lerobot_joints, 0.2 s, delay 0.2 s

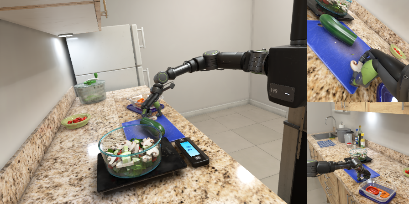R joints 103 70 66 79 -64 -46 -13, 565 -296 5, -7 18 -98, 96 26 -2, 26, tips 18 22 97, 19 78 97, 6 50 68, -12 46 62, -26 44 56. Torso joints 762. Camera 739 549 364, -21 -93 -30, -96 25 -12
{"j1.pos": 103.2, "j2.pos": 70.2, "j3.pos": 66.1, "j4.pos": 78.9, "j5.pos": -64.4, "j6.pos": -46.1, "j7.pos": -13.4, "grip.pos": 31, "thumb_x.pos": 18.3, "thumb_y.pos": 22.1, "thumb_z.pos": 97.4, "index_x.pos": 19.4, "index_y.pos": 77.6, "index_z.pos": 97.3, "middle_x.pos": 6.3, "middle_y.pos": 50.2, "middle_z.pos": 68.1, "ring_x.pos": -11.7, "ring_y.pos": 46.2, "ring_z.pos": 61.5, "little_x.pos": -25.9, "little_y.pos": 44.0, "little_z.pos": 56.5, "t1.pos": 762.5}

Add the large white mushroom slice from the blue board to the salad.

{"j1.pos": 106.8, "j2.pos": 70.7, "j3.pos": 66.4, "j4.pos": 79.4, "j5.pos": -65.3, "j6.pos": -49.9, "j7.pos": -11.7, "grip.pos": 25, "thumb_x.pos": 18.3, "thumb_y.pos": 24.9, "thumb_z.pos": 97.3, "index_x.pos": 19.4, "index_y.pos": 74.5, "index_z.pos": 97.4, "middle_x.pos": 6.3, "middle_y.pos": 50.2, "middle_z.pos": 66.3, "ring_x.pos": -11.7, "ring_y.pos": 46.2, "ring_z.pos": 59.5, "little_x.pos": -25.9, "little_y.pos": 44.0, "little_z.pos": 54.5, "t1.pos": 762.5}
